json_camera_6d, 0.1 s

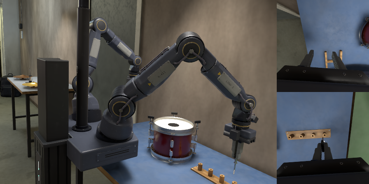R 397 257 975, -5 98 19, 60 19 -78, 7. L -36 22 1551, -6 98 19, 43 20 -88, 55. Base. Camera 575, 6 -98 -19
{"right": {"position": [0.397, 0.257, 0.975], "rotation": [0.797, -0.078, 0.599, 0.602, 0.186, -0.777], "gripper": 0.007}, "left": {"position": [-0.036, 0.022, 1.551], "rotation": [0.898, -0.028, 0.438, 0.434, 0.201, -0.878], "gripper": 0.055}, "base": [0.000, 0.000, 0.000]}

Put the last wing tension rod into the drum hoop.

{"right": {"position": [0.368, 0.220, 0.994], "rotation": [0.723, -0.090, 0.685, 0.688, 0.176, -0.704], "gripper": 0.000}, "left": {"position": [-0.036, 0.022, 1.551], "rotation": [0.898, -0.028, 0.438, 0.435, 0.200, -0.878], "gripper": 0.055}, "base": [0.000, 0.000, 0.000]}
